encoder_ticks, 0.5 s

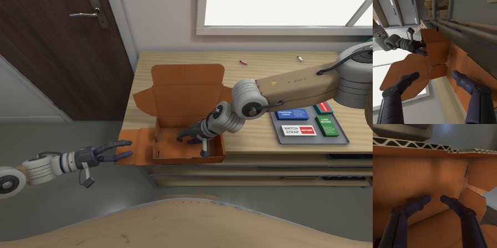R joints 81 13 -115 99 -35 -17 79, 350 2 844, 13 46 -88, -1 88 47, 18, tips 0 -16 144, 0 19 147. L joints 25 69 -85 104 12 32 35, 297 197 893, 36 -91 -22, -1 23 -97, 66, tips 0 42 146, 0 -40 146. Torso joints 545. Base. Head 0 58. Camera 84 2 1400, 52 0 -85, 0 -100 0
2975,2197,737,3178,1655,1856,2944,18,0,-16,144,0,19,147,2338,2829,1079,3233,2188,2414,2452,66,0,42,146,0,-40,146,545,0,0,2048,2048,2712

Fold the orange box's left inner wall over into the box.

2960,2195,729,3164,1667,1854,2928,45,0,-43,150,0,19,147,2228,2872,1063,3172,2267,2522,2505,63,0,40,146,0,-39,146,544,0,0,2048,2049,2712
